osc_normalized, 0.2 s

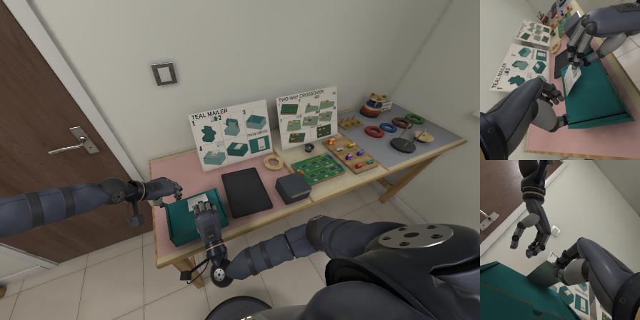R 474 -22 155, 93 -1 -37, 37 -1 93, 0, tips 15 39 124, 21 50 125, 5 51 125, -12 47 121, -28 49 109. L 541 66 152, 16 -1 -99, -25 97 -5, 30, tips 15 -25 124, 21 -69 125, 4 -70 125, -13 -70 121, -28 -71 109. Base. Camera 124 -32 736, 63 -27 -72, -40 -92 0

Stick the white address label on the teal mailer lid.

[-0.031, -0.001, -0.063, 0.000, 0.000, 0.000, 1.00, 0.000, 0.000, 0.000, 0.000, 0.000, 0.000, 0.000, 0.000, 0.000, 0.000, 0.000, 0.000, 0.000, 0.000, 0.000, 0.009, -0.179, -0.039, 0.006, -0.015, 0.003, 0.39, 0.000, 0.000, 0.000, 0.000, 0.000, 0.000, 0.000, 0.000, 0.000, 0.000, 0.000, 0.000, 0.000, 0.000, 0.000, 0.000, 0.000, 0.000]
